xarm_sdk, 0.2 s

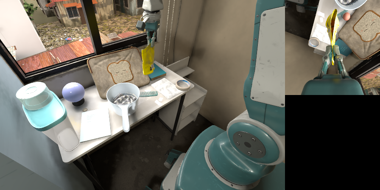R 478 -145 1060, 1 0 -100, 96 27 1, 2. Base. Camera 121 320 1311, 48 -54 -69, -76 -65 -2
arm.set_servo_cartesian([477.7, -145.2, 1059.9, 179.6, 0.2, 105.8])
arm.set_gripper_position(19)
base.move(0.0, 0.0, 0.0)

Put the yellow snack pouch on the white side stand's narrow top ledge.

arm.set_servo_cartesian([477.5, -145.5, 1060.1, 179.7, 0.1, 105.8])
arm.set_gripper_position(3)
base.move(-25.7, -15.6, -4.0)
